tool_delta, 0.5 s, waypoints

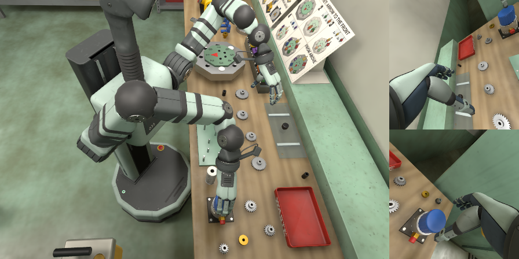R 119 679 216, 0 100 0, -6 0 -100, 80, tips 13 -7 104, 18 85 105, 3 86 105, -10 86 102. L 268 602 568, -1 100 -1, -61 1 79, 81, tips 13 10 103, 18 -89 104, 3 -89 105, -11 -90 102. Base. Camera 845, 3 83 56, 100 -4 0

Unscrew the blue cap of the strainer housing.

R503499564500500500486t500509500i500493500m500492500r500492500 L500500500 B500500500
